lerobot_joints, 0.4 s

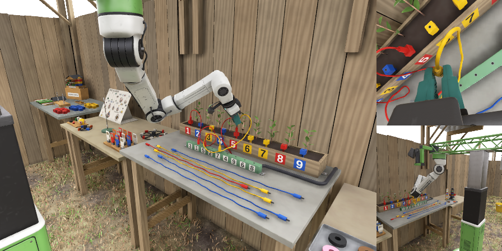R joints -41 41 73 117 -17 -97 -14, 827 -137 219, 60 0 -80, -42 -85 -31, 12. Torso joints 572. Base. Camera -93 -712 538, 68 67 -30, 70 -72 -2
{"j1.pos": -41.1, "j2.pos": 41.1, "j3.pos": 73.2, "j4.pos": 117.1, "j5.pos": -17.4, "j6.pos": -97.1, "j7.pos": -14.2, "grip.pos": 13, "t1.pos": 572.0, "forward.pos": 0.0, "left.pos": 0.0, "turn_left.pos": 0.0}

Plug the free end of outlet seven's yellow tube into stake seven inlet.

{"j1.pos": -21.6, "j2.pos": 39.1, "j3.pos": 59.1, "j4.pos": 104.6, "j5.pos": -11.4, "j6.pos": -93.1, "j7.pos": -32.3, "grip.pos": 0, "t1.pos": 571.7, "forward.pos": 0.0, "left.pos": 0.0, "turn_left.pos": 0.0}
